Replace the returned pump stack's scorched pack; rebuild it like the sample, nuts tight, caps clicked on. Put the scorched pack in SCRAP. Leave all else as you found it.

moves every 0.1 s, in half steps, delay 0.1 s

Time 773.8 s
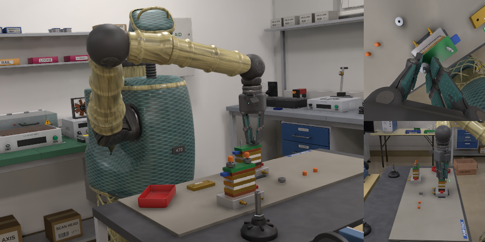C508 R555562592500600499404500528018e451484536

R500502504502390501500e509556469
R500502504502390501500
R500502504503392499500e508548477
R500502504501396498500e510550478
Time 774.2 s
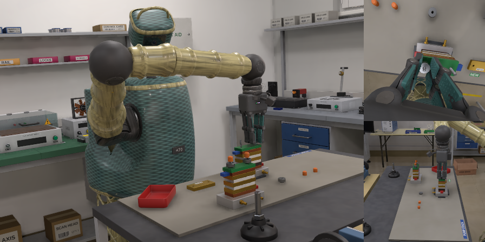C508 R555562592500600499415499448018e453494530

R500502504502414501500
R500502504502436501500
R500502504501464498500e503520493
hold
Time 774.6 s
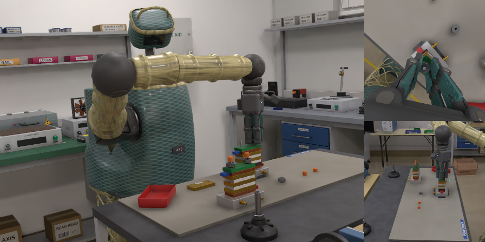C508 R555562592500600499463499407018e455502527

R500502504502498501500
hold
R500502504502500501519
hold
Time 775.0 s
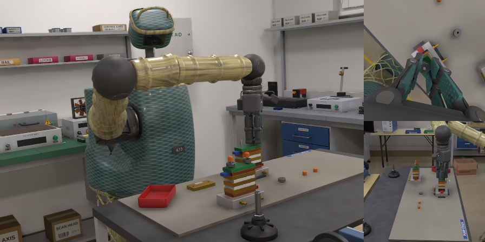C508 R555562592500600500468499405018e455503526

hold
R499500502
R497498501500504500500
R499498502500526500500
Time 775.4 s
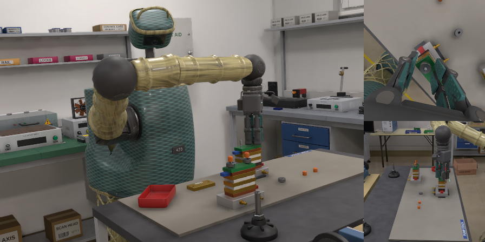C508 R555562593499600500468500405037e455504526

R500500500500556500500e495478509
R502500501500580500500
R500500500500596500500e492462516
R500498500500604500500
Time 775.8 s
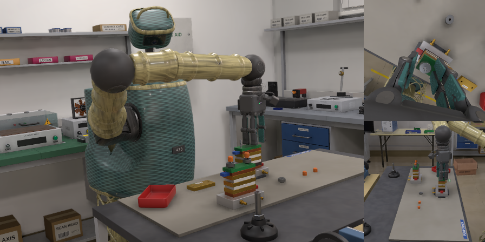C508 R555562593500600500428500430037e454499528

R500500500500608500500e492456523
R500498500499608502500
R499498502499608502500e493454525
R500498500500608500500
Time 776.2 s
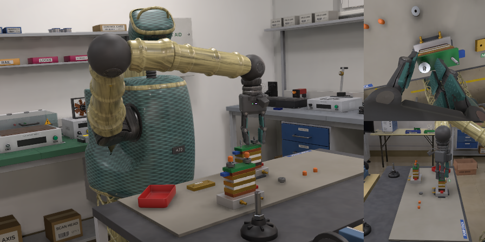C508 R555562593500600500400500505037e452489533

R500500500500608500500e493452530
R502498501500608500500
R502500501500608500500e494446538
R500498500500610500500e495448541
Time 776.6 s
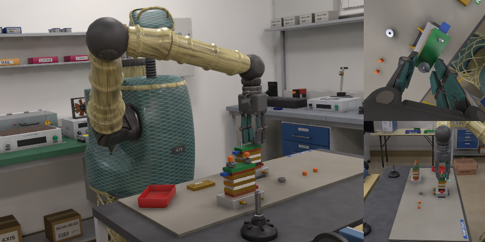C508 R555562593500600500436500576037e451478540

R500498500500610500500
R500498500500608500500e499442549
R499498502499608502500
R500500500502608501500e502444558
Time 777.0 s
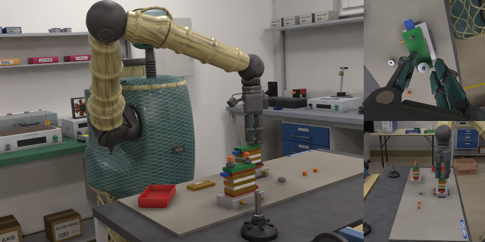C508 R555562593500600500513500599037e450465550

R500500500500608500500e503446561
R500498500500608500500
R502498501500608500500e508442576
R502498501500608500500
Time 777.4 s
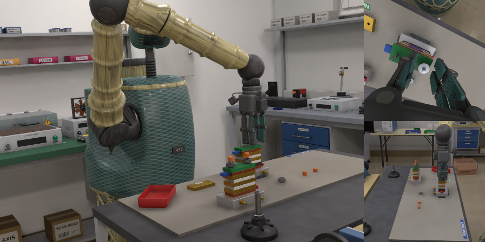C508 R555562593500600500582500557037e450452564

R500500500500608500500e513448586
R500498500500608500500
R500500500500608500500e521454593
R500498500500608500500
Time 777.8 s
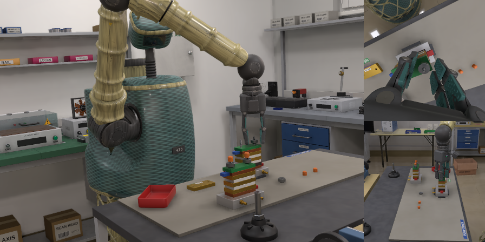C508 R555562593500600500598500478037e454441583

R500500500500606500500e525464599
R500498500500590500500
R500500500500566500500
R501500498500538500500
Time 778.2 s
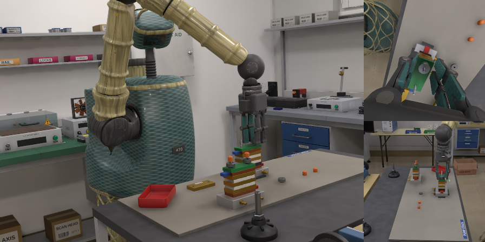C508 R555562593500600500558500419037e459433603

R500500500
hold
hold
R499500502500500500463
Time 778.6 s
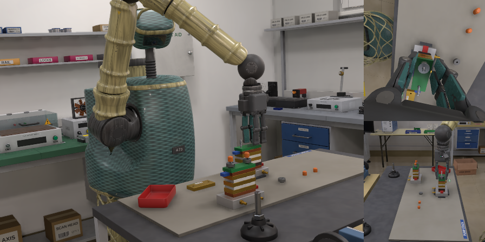C508 R555562593500600500549500413037e461432609

hold
hold
hold
R502500501500496500500
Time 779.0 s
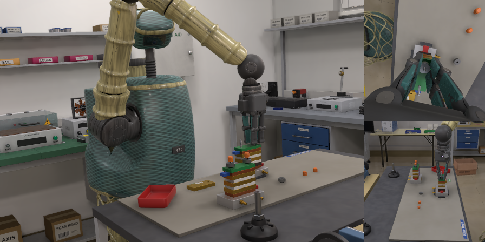C508 R554562593500600500549500413018e460432609

R502500501500474500500e490506469
R502498501500446500500
R502498501500420500500e475524418
R501498503500402500500
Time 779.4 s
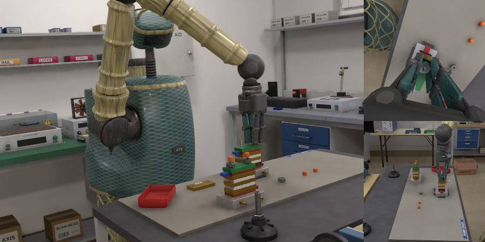C508 R555562593500600499571500430018e459433603

R501498503502392501500e473540394
R501498503503390499500
R501498503503390499500e477552395
R501498503502390501500e482558399
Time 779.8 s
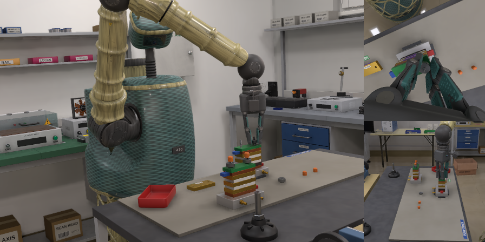C508 R555562593500600499600500503018e453441582

R501498503502390501500e484562405
R501498503503390499500
R501498503503392499500e491562420
R500498504500392500500e494564425
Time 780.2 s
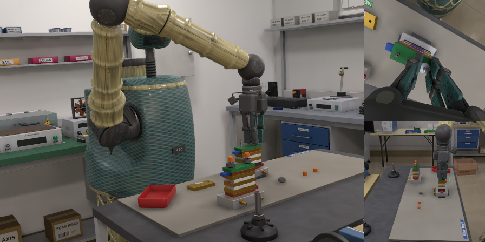C508 R555562593500600499565501576018e450453563

R500496504503390499500
R500496504503390499500e497562439
R500496504501390498500e501562445
R500496504502390501500
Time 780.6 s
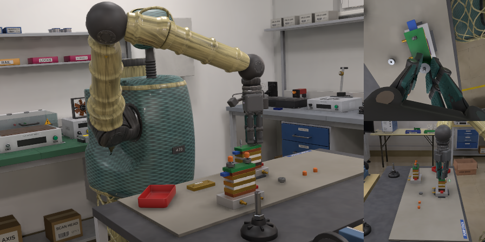C508 R555562593500600499489501599018e450466549

R500496504502392501500e504560455
R500496504501392498500
R500496504503390499500e504556461
R500498504502390501500e508558462
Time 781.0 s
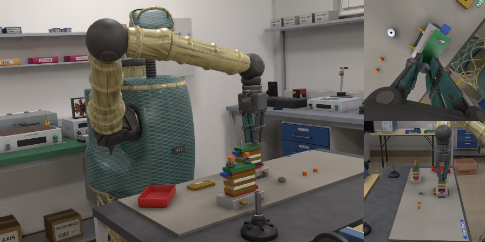C508 R555561593500600500419500559018e450478539

R500500504500392500500
R500500504501392498500e507552470
R499500504503390499500
R500500504502390501500e510552474
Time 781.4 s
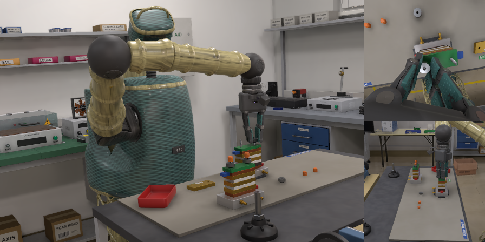C508 R555561593500600499402500480018e452490532

R500500504500394500500
R500500504500396500500e511546481
R500500504502410501500
R500500504502432501500e507532488
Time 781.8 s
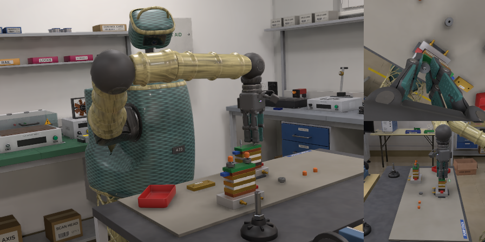C508 R555561593500600499445499416018e454500528

R500500504500460500500
R500500504501484498500
hold
R500500504502500501500
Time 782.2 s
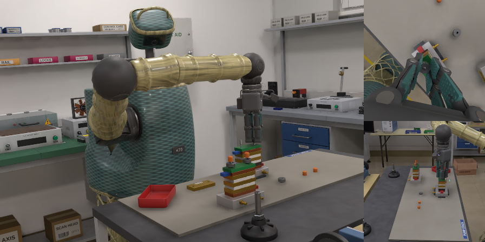C508 R555561593500600499468499405018e455504526

hold
hold
R500490504
R500476504
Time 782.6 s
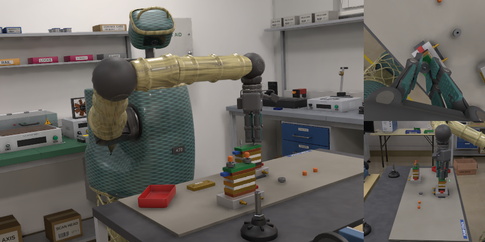C508 R555561592500600500469500405018e455504526

R501466503
R507462498e502488505
R525476486500510500500e513494505
R545496472500524500500e523498506
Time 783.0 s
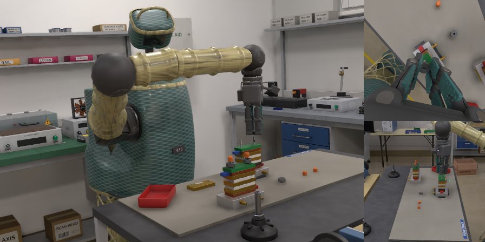C508 R556554592500600500468500405018e455501527

R554514464500550500500e526494510
R551524466500580500500e523486513
R546530468500598500500e520480516
R545536470498604499500e522480517
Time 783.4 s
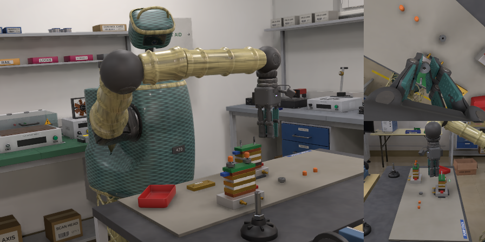C508 R567558585499600501429500429018e460500529

R543540471498604499500e522484515
R539544474498602499500e522484515
R534550476500602500500e522486515
R529554479500602500500e522488515
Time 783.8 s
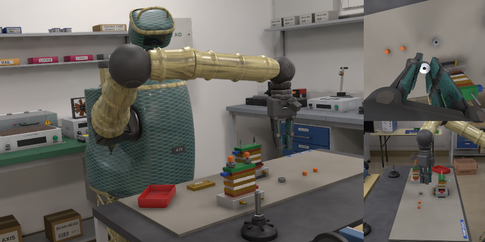C508 R575566579500600500401500490018e465496532

R526556482498604499500e523490513
R520558486498602499500e523490513
R514558492500584500500e519494511
R508556495500560500500e515502506
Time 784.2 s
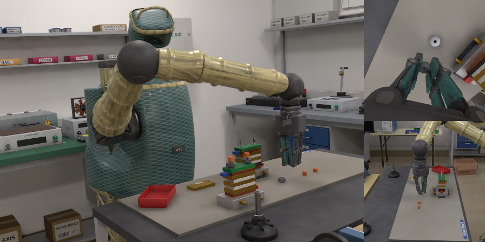C508 R581580575500600500427500569018e471494535

R503544497500536500500e512506502
R500532500e507508498
R499516502e501508496
R500504500
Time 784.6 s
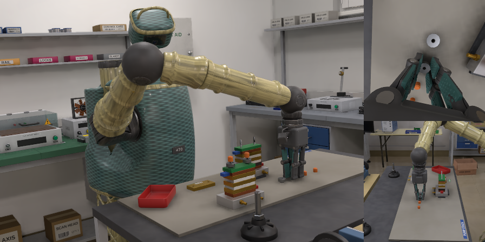C508 R582589574500600500444500583018e474496536

R500502500500500500500
hold
R500502500500500500524
hold
hold
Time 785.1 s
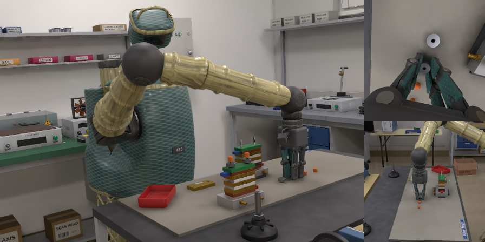C508 R582589574500600500445500583023e474496536

hold
hold
hold
R499482502500500500521
R499462502
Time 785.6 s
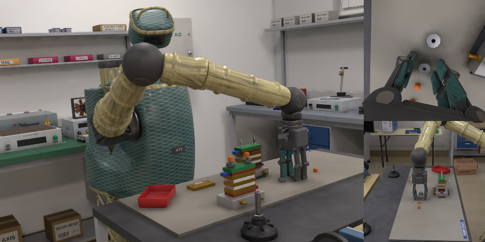C508 R582589574500600500444500583042e474496536

R495434502e482472508
R490414503e475466510
R482404508e466458511
R471404515e460456511
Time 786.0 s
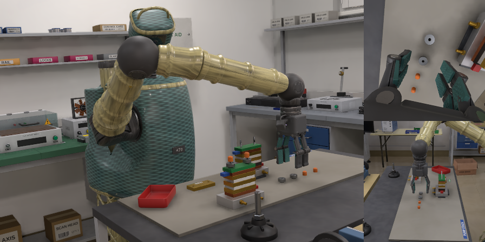C508 R581576575500600500445500583063e470490538

R456410522e450458509
R441422527e442460508
R428438533e434464505
R418456536e429472501
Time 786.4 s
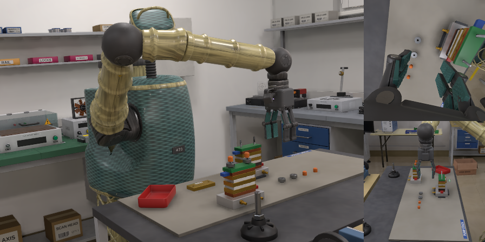C508 R571556579501600500445500583063e459481540

R413480538e430482498
R416500537e437490496
R439516526e457498495
R467522515e481504493
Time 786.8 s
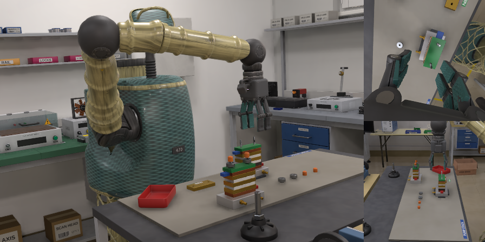C508 R553551587501600500445501583063e444476540

R487518506
R497508503
hold
hold
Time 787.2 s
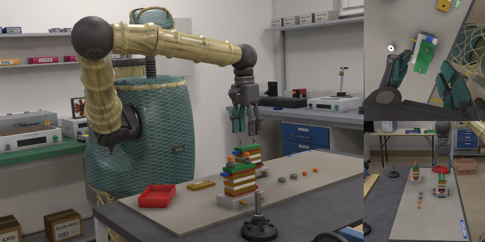C508 R548554589500600500445500583063e441476539

R502516501500498500500
R500532500
R501552498
R501564498e516524487
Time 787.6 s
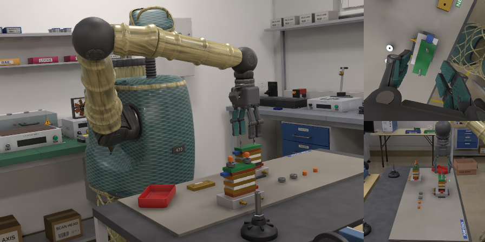C508 R548557589500600500444500583063e442477538

R499566502e516528485
R500562500e516524487
R500546500e512516492
R499530502e508510495
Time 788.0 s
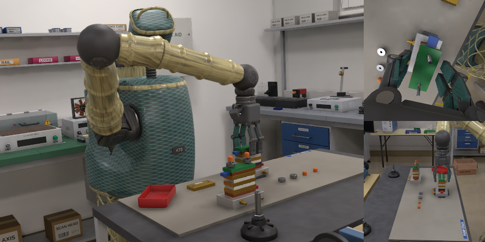C508 R549571589500600500444500583063e446482535

hold
R500502500
hold
hold
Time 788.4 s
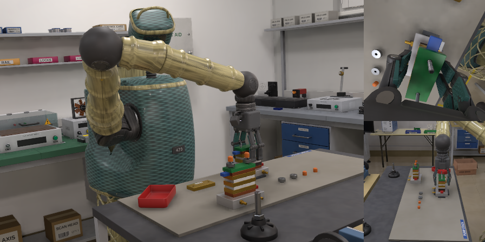C508 R548575589500600500444500583063e447484535

R500500500500500500460
R500500500500500500460
R500500500500500500460
R499500502500500500460
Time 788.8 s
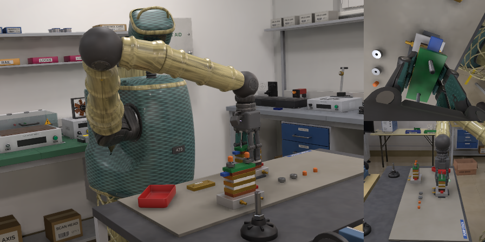C508 R549575589500600500444500583040e447484535

hold
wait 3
R499486502
R499470502
R499444502e486482510
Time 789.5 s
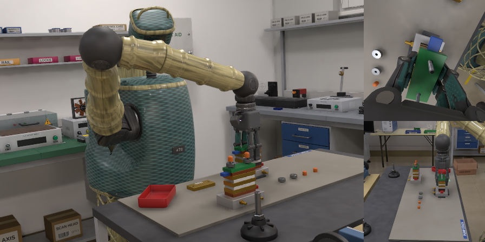C508 R548575589500600500444500583040e446484535

R501426503e481478512
R501416503e482476515
R502418501
R508426503
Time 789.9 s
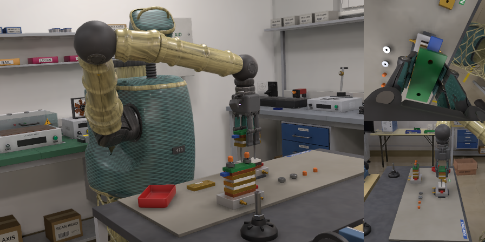C508 R549560589500600500444500583040e443480537

R519434507
R545440517e537480520
R572450525
R589472531
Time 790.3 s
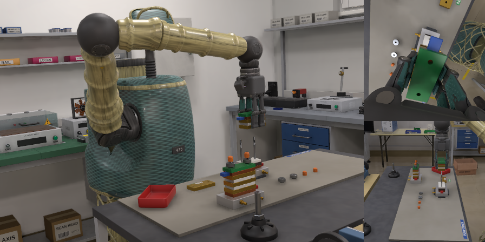C508 R555547591500600500444500583040e445474541

R596492534e595496531
R591518532
R584542527
R568564523e579528512
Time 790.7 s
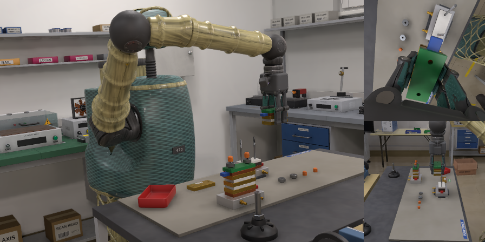C508 R576549598499600500444499583040e465473548

R553580519e567536503
R536592511e554538499
R523594506e544538497
R513586505e534536494
